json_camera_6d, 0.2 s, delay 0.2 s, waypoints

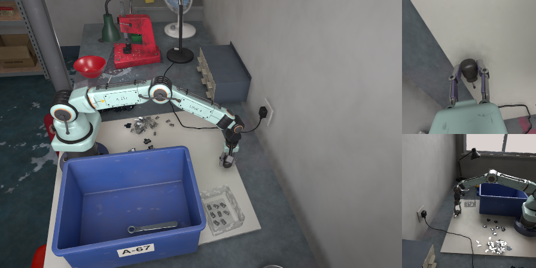R 100 108 1065, -7 70 71, -99 2 -12, 33. Camera 858, 7 -70 -71
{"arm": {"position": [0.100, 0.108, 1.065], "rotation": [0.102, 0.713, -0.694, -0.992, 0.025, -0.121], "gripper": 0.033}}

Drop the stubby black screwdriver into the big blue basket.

{"arm": {"position": [0.095, 0.072, 1.015], "rotation": [0.114, 0.716, -0.688, -0.991, 0.037, -0.125], "gripper": 0.000}}
